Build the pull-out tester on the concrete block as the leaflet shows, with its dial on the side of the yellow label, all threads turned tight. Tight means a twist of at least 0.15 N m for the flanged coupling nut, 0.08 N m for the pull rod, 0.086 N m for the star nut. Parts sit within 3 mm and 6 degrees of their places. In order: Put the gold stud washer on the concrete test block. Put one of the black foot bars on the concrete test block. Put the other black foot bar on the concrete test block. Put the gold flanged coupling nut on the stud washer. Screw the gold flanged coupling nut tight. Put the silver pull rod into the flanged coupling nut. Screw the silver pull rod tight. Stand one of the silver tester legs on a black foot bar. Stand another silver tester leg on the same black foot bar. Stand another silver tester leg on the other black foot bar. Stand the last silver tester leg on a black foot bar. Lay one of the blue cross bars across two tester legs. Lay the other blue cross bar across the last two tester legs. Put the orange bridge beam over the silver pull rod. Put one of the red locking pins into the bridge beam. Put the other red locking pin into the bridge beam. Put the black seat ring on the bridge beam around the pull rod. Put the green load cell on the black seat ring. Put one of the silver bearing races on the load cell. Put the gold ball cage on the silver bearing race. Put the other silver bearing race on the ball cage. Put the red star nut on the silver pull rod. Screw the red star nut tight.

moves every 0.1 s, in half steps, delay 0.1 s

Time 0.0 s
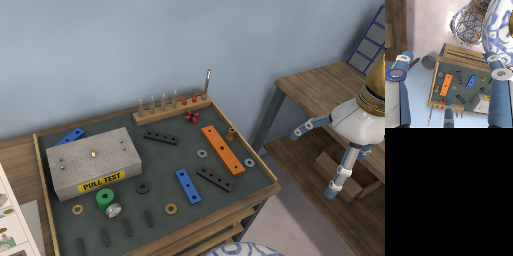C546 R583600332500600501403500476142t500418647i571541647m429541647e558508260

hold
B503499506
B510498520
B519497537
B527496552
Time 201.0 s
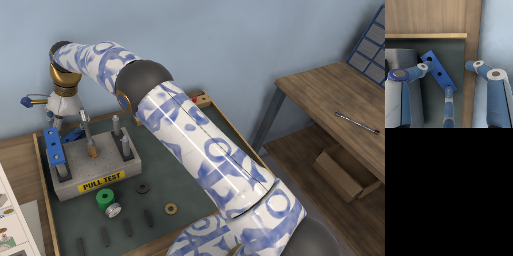C546 R421655382478597489501512599068t500456647i538522647m467519646e490569335

Rm488506501
Rm487507501
Rm486508501
Rm485508501
R505502503501494498500t500505500i496497500m500500502
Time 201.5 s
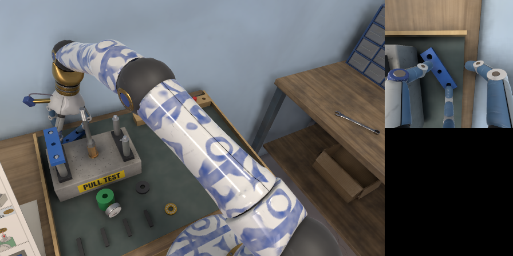C546 R421654383478597489501512599068t500456647i538522647m467519646e490569335

R507494504503486495500t500511500i491495500m502498501
R505490503507478492500t500511500i490494500
R505490503509472491500t500505500i495497500m505497500
R510494503510470490500m502499500
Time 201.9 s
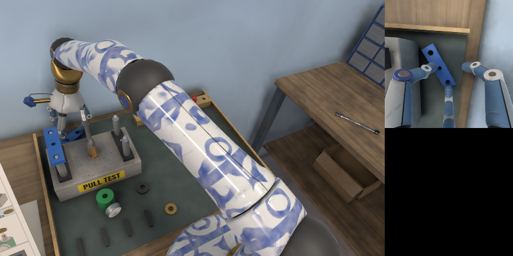C546 R423653384484598490489508599054t500466647i530517647m468518647e489570335

R511498504509468489500t500505499i494497498m507496498
R510500506509468489500t500502500i498499500m502499500
R510502506510468490500t500504499i495497499m505497499
R511502504510468490500t500499501i501501501m500500501
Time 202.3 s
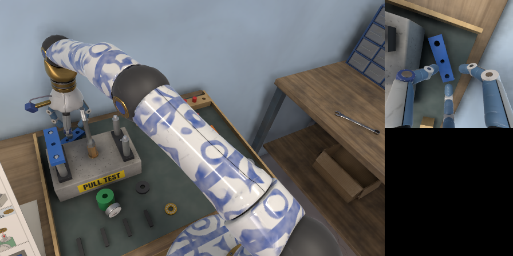C546 R425653385493600494467503594046t500469646i527515646m473515646e487572334

R511500504510468490500t500499500
R510502503508474490500
hold
R502500501
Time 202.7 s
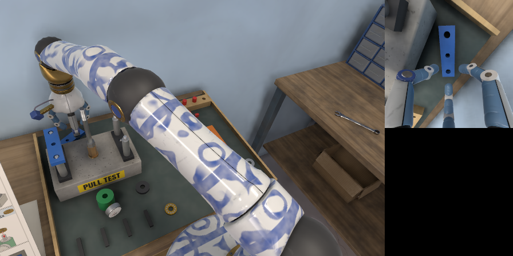C546 R427653386500600500450500586046t500469646i527516647m473515647e486572333

R500498500500500500500
hold
R500504500
R500512500
R501518498
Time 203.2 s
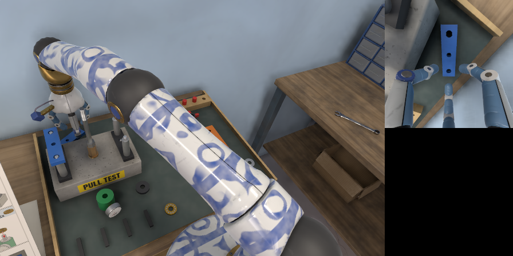C546 R428654386500600500448500586047t500468646i527516647m473515647e486573333

R501520498
R501518498
R500516500
R500512500
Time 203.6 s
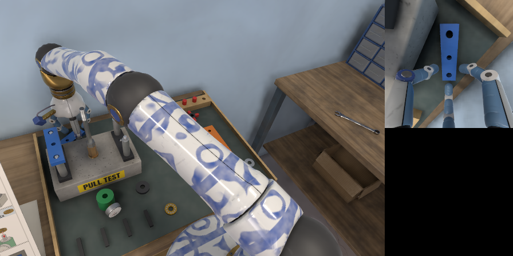C546 R428658385501600500448500586047t500468646i527516647m473515647e486575333

R500508500501500503500
R500506500
R500504500500500500500m500501500
hold
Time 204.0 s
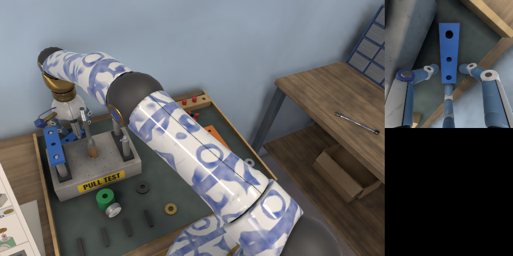C546 R428659385499600500448499586047t500468646i527516647m473515647e486575333

Rm500501500
hold
Rt500504500i496497500m505498500
Rt500510500i491495500m509496500
Rt500503499i495497498m505498498
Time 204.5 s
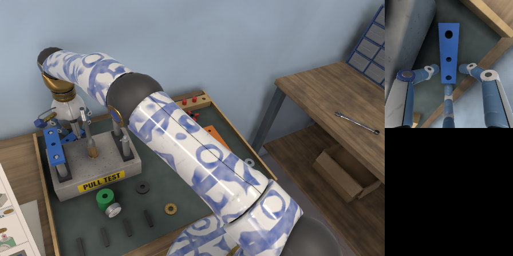C546 R427659385499600500448499586040t500473646i526515647m476514647e486575333

Rt500508497i486492495m512493495
Rt500513494i480488490m518489490
Rt500515494i481489490m519488490
Ri483489491m517491491
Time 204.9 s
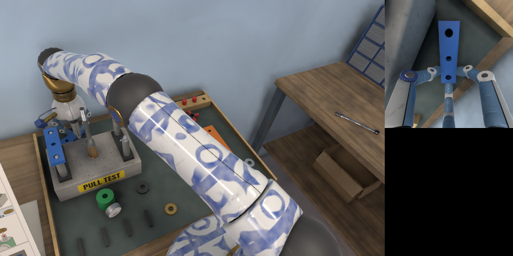C546 R428660386500600500448500586029t500476645i518512645m482510644e486575333

Ri485488492m515492493
hold
Ri486487492
hold
R500498500
R500494500
R502490501500502500500i486486491m514493493
R503486502500506500500
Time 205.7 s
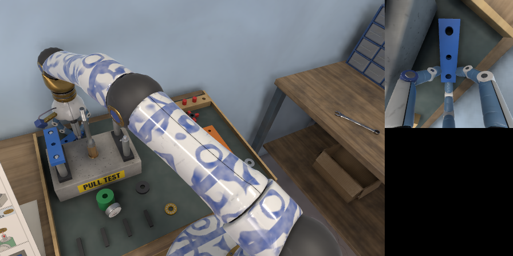C546 R428660385500600500448500586027t500476645i518512645m483510644e486575333

R509486505500510500500
R514488508500518500500t500515494m512494494
R522490510500524500500
R527488513500528500500i484487491m510495495
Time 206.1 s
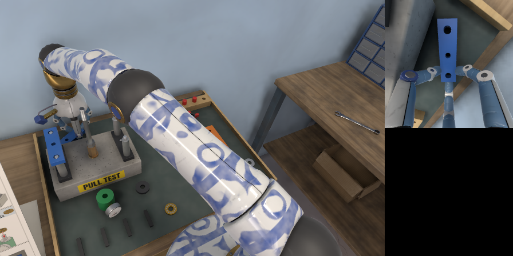C546 R430657387500600500458500591027t500475645i520511645m485509644e487572333

R533488514500532500500
R537490516500532500500
R538494514500530500500t500515493i484485490m508495496
R533494511500528500500
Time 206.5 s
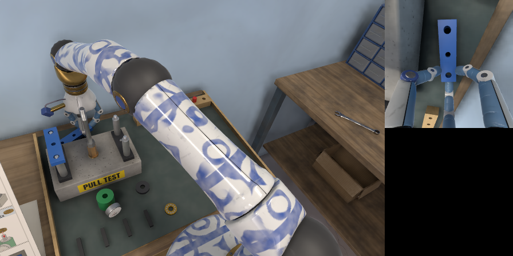C546 R437655390500600500479500598026t500476645i520511645m486509643e490566334

R527496508500522500500
R521496507500516500500
R513498505498510499500
hold
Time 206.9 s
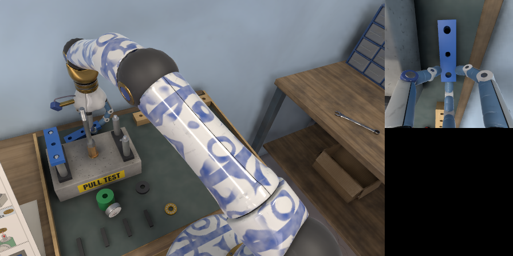C546 R442655392500600501493499600026t500476645i520510645m486509643e491563334

hold
Ri484484489m507495497
R501498498
Rt501516493m506496498
hold
R500498500499500502500
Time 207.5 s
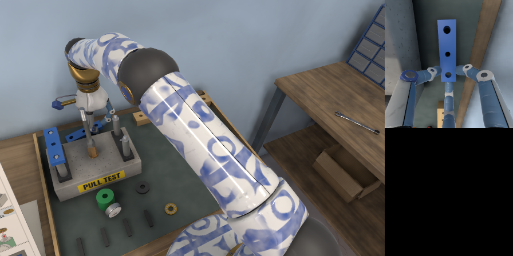C546 R442655392500600500495500600026t500476646i520510645m486509643e491563334

R501498503
R504498509
R507502513t501517492i483484488m504496498
R508508514
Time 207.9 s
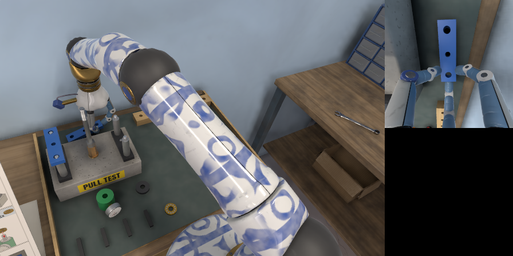C546 R443656394500600500495500600026t500476646i520510645m486509643e492565335

R506510510
R503510506t501516492i483483488
R503510502
R502510501t501515493m504497498
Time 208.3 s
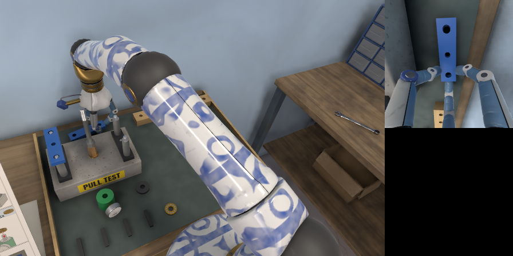C546 R444658395500600500495500600027t500476645i520510645m485509644e492566336

R500508500
R500504500
R501502498
Rt501515493i484483488m503497498
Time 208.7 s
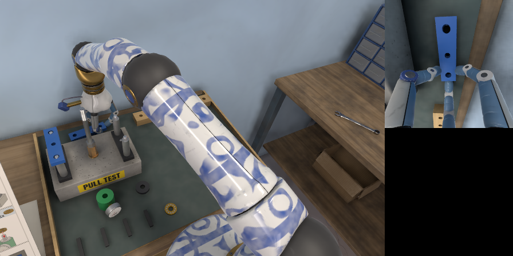C546 R444660395500600500495500600027t500476645i520510645m485509644e492567337

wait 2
Rt501509496i491491494m502499499
R500498500t500501500i499499500m501500500
R500496500t500499500i501500500m499501500
Rt500499500i501500500
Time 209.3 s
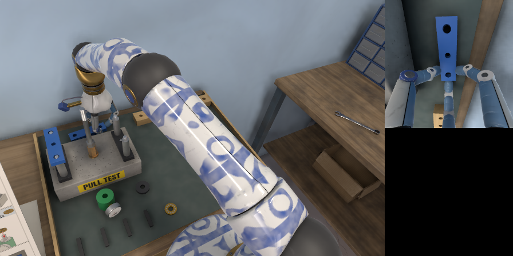C546 R444659395500600500495500600030t500474646i521511646m484509644e492567337

R500496500t500498500i501500500m498501500
R500496500t500498500i502501500m497501500
R500494500t500494500i506503500m491505501
R500490500t500494501i506504501m491506502
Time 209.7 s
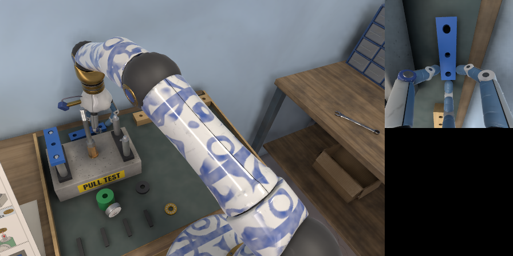C546 R444659395500600500495500600034t500471646i523512646m482510644e492567336

R500478500t500497501m492505502
R498468499500496500500
R486466492500478500500i501501500
R474472485500458500500m498501500
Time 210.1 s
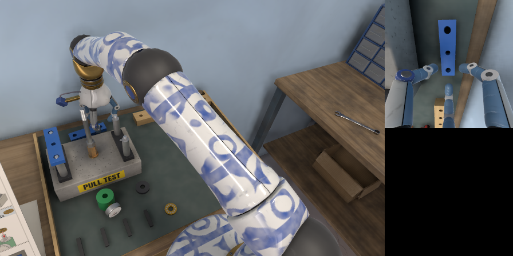C546 R443654395500600500492500600048t500467647i528515646m473516646e492565336

R468484484501446498500
R468494484500444500500i500501500
R471504486500450500500
R475508488500462500500
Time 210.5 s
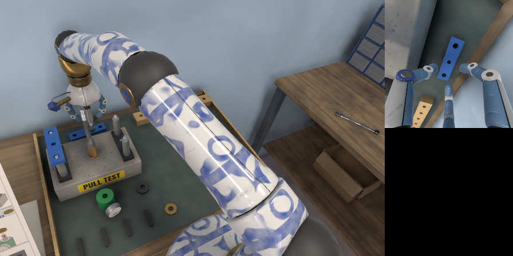C546 R437651391500600500455500589049t500467647i528516646m471516646e491566335

R484508491500478500500
hold
hold
hold
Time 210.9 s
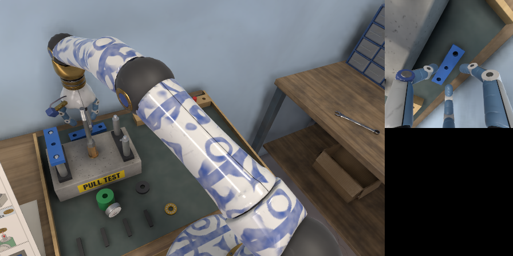C546 R434652390500600500443500582049t500467647i528516646m471516646e490568335

R502518501
R502536501
R500538500
R500528500
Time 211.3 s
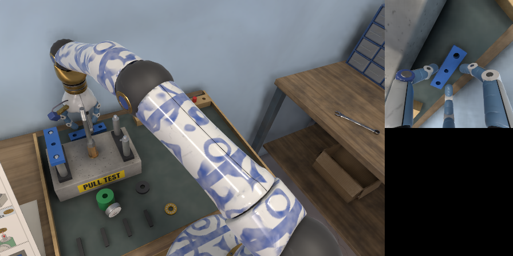C546 R434658390500600500443500582049t500467647i528516646m471516646e489571335

R500514500
hold
hold
Rt500506500i496498501m505498501
Rt500512500i491495500m509495500
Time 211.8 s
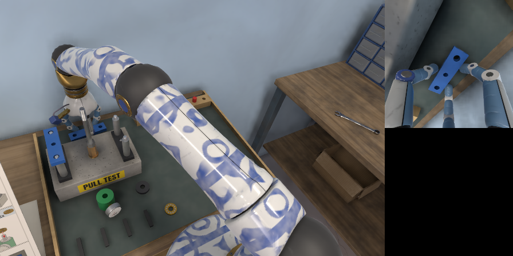C546 R434659390500600500443500582049t500468647i528516646m471516646e489572335

Rt500508500i493496500m508496500
Rt500506497i492495497m508496497
Rt500512494i487491493m512491493
Rt500517492i482487490m517487490
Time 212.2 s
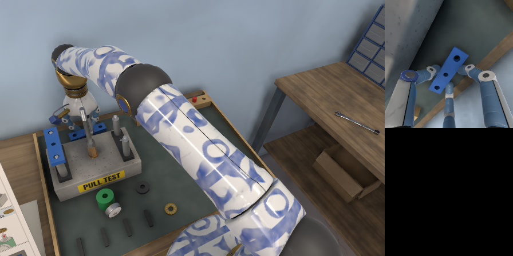C546 R434660390500600500443500582035t500473646i520514645m480514645e489572336

Rt500517492i487488492m513488492
Rt500521491i491487494m510487494
Rt500519493i495487496m506487496
Ri495486496m505486496
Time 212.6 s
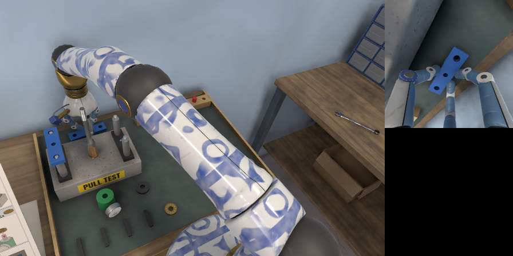C546 R434660390500600500443500582027t500473646i514513643m486513643e489572336

hold
R500498500t500520492i496485495m504485495
R500494500
R500478500i497485495m503485495
R502452501t500520492i489490493m511490493
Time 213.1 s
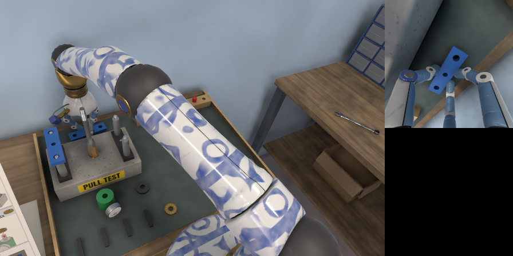C546 R434659390500600500443500582027t500472647i514512643m486512644e489572336

R503426499500496500500
R503402499500486500500
R505388496500470500500
R509384491499454502500i495488495m506489495
